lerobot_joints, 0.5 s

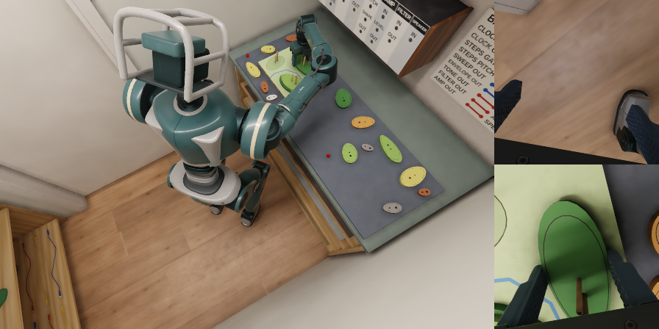R joints 92 23 -105 54 -80 78 -14, 616 -202 844, 3 2 -100, 69 -72 1, 62. L joints 20 35 -114 48 -148 10 -102, 153 362 340, 0 1 -100, 0 -100 -1, 110. Torso joints 322. Base. Camera -309 -364 1773, 33 21 -92, 36 -93 -8
{"right_j1.pos": 91.8, "right_j2.pos": 23.4, "right_j3.pos": -104.5, "right_j4.pos": 53.9, "right_j5.pos": -80.3, "right_j6.pos": 77.9, "right_j7.pos": -14.4, "right_grip.pos": 57, "left_j1.pos": 20.1, "left_j2.pos": 35.1, "left_j3.pos": -114.0, "left_j4.pos": 47.7, "left_j5.pos": -148.0, "left_j6.pos": 10.1, "left_j7.pos": -102.1, "left_grip.pos": 100, "t1.pos": 321.8, "forward.pos": 0.0, "left.pos": 0.0, "turn_left.pos": 0.0}

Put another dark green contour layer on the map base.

{"right_j1.pos": 91.3, "right_j2.pos": 23.3, "right_j3.pos": -104.6, "right_j4.pos": 53.7, "right_j5.pos": -80.5, "right_j6.pos": 77.4, "right_j7.pos": -14.5, "right_grip.pos": 46, "left_j1.pos": 20.1, "left_j2.pos": 35.1, "left_j3.pos": -114.0, "left_j4.pos": 47.7, "left_j5.pos": -148.0, "left_j6.pos": 10.1, "left_j7.pos": -102.1, "left_grip.pos": 100, "t1.pos": 321.9, "forward.pos": -0.1, "left.pos": -0.1, "turn_left.pos": 0.0}
